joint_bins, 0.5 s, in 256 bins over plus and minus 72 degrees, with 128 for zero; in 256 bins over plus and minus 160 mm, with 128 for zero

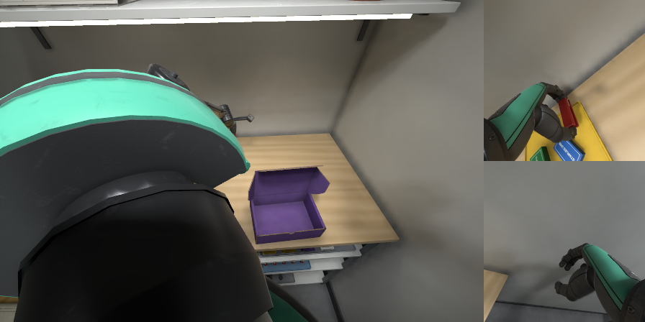R joints 116 13 -92 101 72 -115 119, 444 -5 475, 19 -10 -98, 74 -64 21, 31, tips 15 24 124, 24 70 126, 6 70 125, -10 40 66, -21 39 59. L joints 63 78 -107 57 66 -24 69, 369 732 69, 0 0 -100, -52 -86 0, 61, tips 15 -11 125, 24 -87 125, 6 -87 125, -10 -41 57, -22 -41 51. Torso joints 407. Base. Head 60 45. Camera 45 70 648, 35 61 -71, 86 -50 -1

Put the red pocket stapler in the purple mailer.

128 128 128 128 128 128 128 82 128 128 128 128 128 128 128 128 128 128 128 128 128 128 128 135 147 136 177 91 101 159 122 128 128 128 128 128 128 128 128 128 128 128 128 128 127 127 128 128 128 128 128 128
